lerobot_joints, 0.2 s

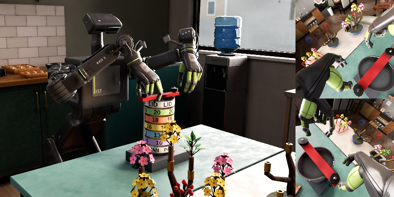R joints 89 28 -53 88 76 -97 39, 528 -87 299, -19 13 -97, 93 33 -14, 59, tips 11 7 124, 23 81 125, 6 82 125, -10 40 66, -22 39 60. L joints 111 31 -86 80 97 -78 38, 549 84 321, -19 -12 -97, -94 31 14, 54, tips 15 -12 124, 24 -81 125, 6 -81 125, -10 -41 66, -22 -39 60. Torso joints 309. Base. Camera 1532 -944 587, -74 63 -22, 65 76 1
{"right_j1.pos": 88.6, "right_j2.pos": 28.0, "right_j3.pos": -53.5, "right_j4.pos": 88.3, "right_j5.pos": 75.6, "right_j6.pos": -97.1, "right_j7.pos": 39.3, "right_grip.pos": 61, "right_thumb_x.pos": 10.6, "right_thumb_y.pos": 7.4, "right_thumb_z.pos": 123.8, "right_index_x.pos": 23.3, "right_index_y.pos": 80.7, "right_index_z.pos": 125.0, "right_middle_x.pos": 5.7, "right_middle_y.pos": 81.8, "right_middle_z.pos": 125.1, "right_ring_x.pos": -10.2, "right_ring_y.pos": 39.9, "right_ring_z.pos": 66.0, "right_little_x.pos": -21.7, "right_little_y.pos": 38.7, "right_little_z.pos": 59.7, "left_j1.pos": 111.5, "left_j2.pos": 30.6, "left_j3.pos": -86.1, "left_j4.pos": 80.0, "left_j5.pos": 96.9, "left_j6.pos": -78.5, "left_j7.pos": 37.9, "left_grip.pos": 57, "left_thumb_x.pos": 14.9, "left_thumb_y.pos": -11.7, "left_thumb_z.pos": 124.4, "left_index_x.pos": 23.8, "left_index_y.pos": -81.1, "left_index_z.pos": 125.3, "left_middle_x.pos": 6.0, "left_middle_y.pos": -80.9, "left_middle_z.pos": 125.1, "left_ring_x.pos": -10.3, "left_ring_y.pos": -40.5, "left_ring_z.pos": 65.6, "left_little_x.pos": -21.8, "left_little_y.pos": -38.7, "left_little_z.pos": 59.7, "t1.pos": 308.9, "forward.pos": 0.0, "left.pos": 0.0, "turn_left.pos": 0.0}

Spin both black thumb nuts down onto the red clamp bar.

{"right_j1.pos": 88.2, "right_j2.pos": 28.3, "right_j3.pos": -53.2, "right_j4.pos": 91.5, "right_j5.pos": 76.1, "right_j6.pos": -97.9, "right_j7.pos": 41.8, "right_grip.pos": 65, "right_thumb_x.pos": 12.6, "right_thumb_y.pos": 6.0, "right_thumb_z.pos": 124.3, "right_index_x.pos": 23.3, "right_index_y.pos": 81.5, "right_index_z.pos": 125.0, "right_middle_x.pos": 5.7, "right_middle_y.pos": 82.5, "right_middle_z.pos": 125.0, "right_ring_x.pos": -10.3, "right_ring_y.pos": 40.1, "right_ring_z.pos": 65.5, "right_little_x.pos": -21.4, "right_little_y.pos": 38.7, "right_little_z.pos": 59.7, "left_j1.pos": 111.4, "left_j2.pos": 30.5, "left_j3.pos": -86.1, "left_j4.pos": 79.7, "left_j5.pos": 96.9, "left_j6.pos": -78.4, "left_j7.pos": 37.7, "left_grip.pos": 56, "left_thumb_x.pos": 14.9, "left_thumb_y.pos": -11.4, "left_thumb_z.pos": 124.4, "left_index_x.pos": 23.8, "left_index_y.pos": -81.3, "left_index_z.pos": 125.4, "left_middle_x.pos": 6.8, "left_middle_y.pos": -81.2, "left_middle_z.pos": 125.1, "left_ring_x.pos": -10.3, "left_ring_y.pos": -40.7, "left_ring_z.pos": 64.8, "left_little_x.pos": -21.5, "left_little_y.pos": -38.6, "left_little_z.pos": 59.7, "t1.pos": 308.9, "forward.pos": 0.0, "left.pos": 0.0, "turn_left.pos": 0.0}
